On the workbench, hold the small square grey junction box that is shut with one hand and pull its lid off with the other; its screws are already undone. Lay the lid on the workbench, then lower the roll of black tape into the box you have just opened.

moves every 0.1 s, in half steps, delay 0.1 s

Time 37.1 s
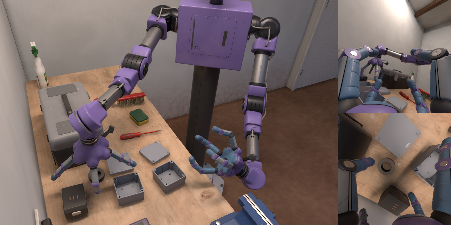C537 R441706426499600506526506404137t500417679i644500659m500573679r354500658 L543681442419442508556427539124t500572679i572500678m500429679r429500678

R497512507502500500500t500509500m500488500
R495512505502500500500t500509500m500488500
R497512505t500511500m500488500
R498516509t500512500m500488500
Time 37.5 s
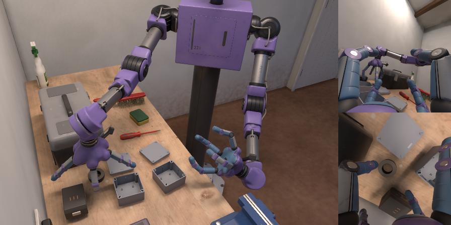C537 R440708427498600507525507404111t500428679i644500659m500559679r354500658 L543681442419442508556427539124t500572679i572500678m500429679r429500678

R495514507502500500500t500512500m500488500
R495516507t500512500m500488500
R495514507502502502500t500512500m500488500
R497512507t500512500m500488500
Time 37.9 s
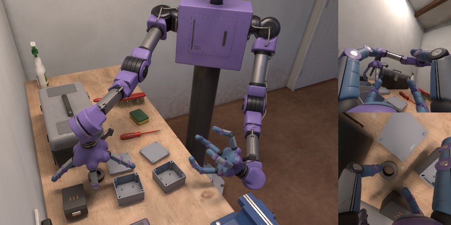C537 R439711429499600508525508404082t500443679i644500659m500544679r354500658 L543681442419442508556427539124t500572679i572500678m500429679r429500678

R498504502500500500500t500512500m500489500
Rt500512500m500494500
Rt500512500m500492500
Rt500512500
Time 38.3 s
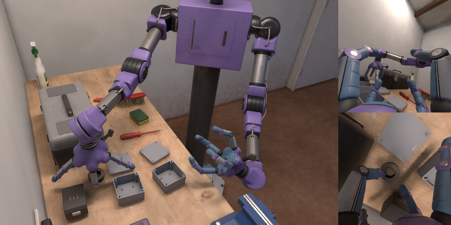C537 R439713430498600508525509403053t500459679i644500659m500532679r354500658 L543681442419442508556427539124t500572679i572500678m500429679r429500678

Rt500512500m500494500
Rt500504499m500496498
Rt500509495i499500500m500483492r503500503
Rt500502499i502500498m500497499r500500499
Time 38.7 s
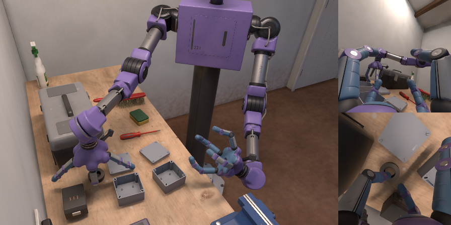C537 R439713430498600508525509403033t500473679i644500659m500525679r354500658 L543681442419442508556427539124t500572679i572500678m500429679r429500678

Rt500511496i500499500m500487494r503500502
Rt500517491i499500501m500479486r505500504
Rt500521488i494500505m500472480r506500505
Rt500491505i505500496m500512507r492500493
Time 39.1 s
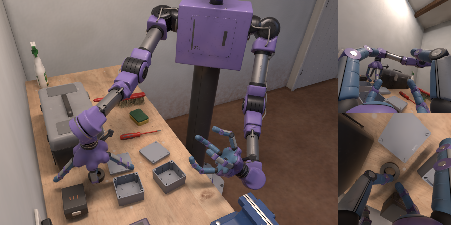C537 R439713430498600508525509403000t500489671i641500662m500504668r363500665 L543681442419442508556427539124t500572679i572500678m500429679r429500678

Rt500488507i503500497m500515510r493500494
R500508500t500488507i507500494m500517510r491500492
R500516500t500497503m500509505r495500496
R500522500
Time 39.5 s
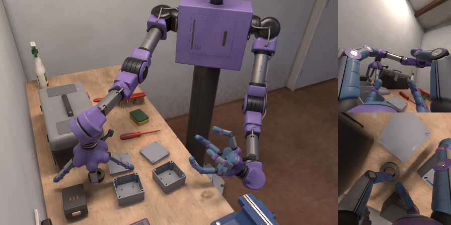C537 R439714430498600509525509403023t500477678i642500661m500519677r359500662 L543681442419442508556427539124t500572679i572500678m500429679r429500678

R502524500r496500496
R502524500
R500520500
R500512498
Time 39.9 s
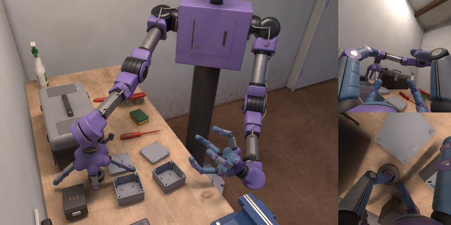C537 R439718430498600509525509403025t500478679i646500658m500522679r355500658 L543681442419442508556427539124t500572679i572500678m500429679r429500678

hold
hold
Rt500505500m499498501
Rt500506500m499496501
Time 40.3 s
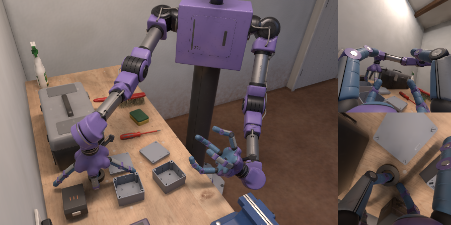C537 R439720429498600508525509403024t500478679i646500658m501520678r354500657 L543681442419442508556427539124t500572679i572500678m500429679r429500678

Rt500506499
Rt500506499m500495500
Rt500506500m500495500
Rt500502499m500497499
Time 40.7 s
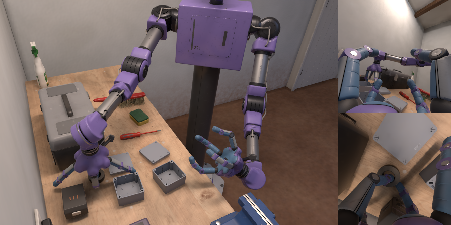C537 R439719429498600508525508403013t500484679i646500658m500516679r354500657 L543681442419442508556427539124t500572679i572500678m500429679r429500678

Rt500507495i498500502m500489493r504500504
Rt500512491i494500505m500481487r508500506
R498502502t500515490i490500508m500479486r508500506
R498486502t500514491r508500506
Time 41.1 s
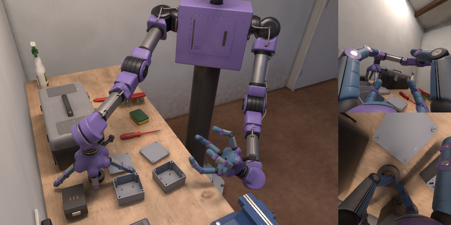C537 R439720429498600508525509403009t500486678i642500661m500514678r360500662 L543681442419442508556427539124t500572679i572500678m500429679r429500678

R500466502t500514492i492500506m500480488r508500506
R499446504i492500506r508500505
R495434507500502500500i492500505r508500505
R506430501496510501500i492500505r508500505
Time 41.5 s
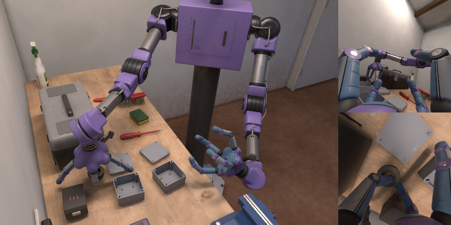C537 R439714430498600508525508403009t500486678i633500668m500514678r368500668 L543681442419442508556427539124t500572679i572500678m500429679r429500678

R526432489492520501500i494500504r508500505
R545448477490526502500i493500504r509500505
R556470471488532502500i496500502r508500504
R561484470486534501500
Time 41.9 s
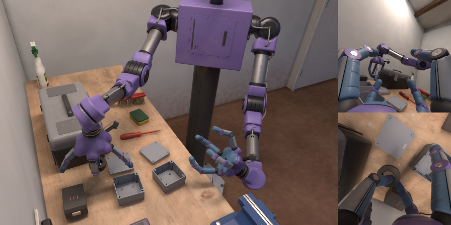C537 R445700427497600502510502400009t500486678i623500674m500514678r379500675 L543681442419442508556427539124t500572679i572500678m500429679r429500678

R563486470486534501500i498500501r504500502
R562488472486534501500
R563490476486534501500i497500501
R559494481486532501500
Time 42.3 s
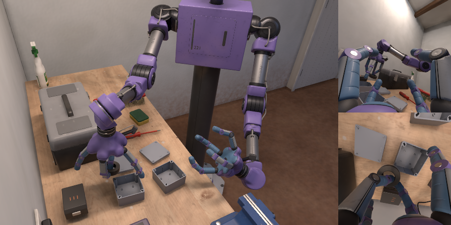C537 R456697421496600493487493401009t500486678i621500675m500514678r384500677 L543681442419442508556427539124t500572679i572500678m500429679r429500678

R556496483486530501500
R550500486487526498500i497500501
R543504492491522498500
R526504495494514499500
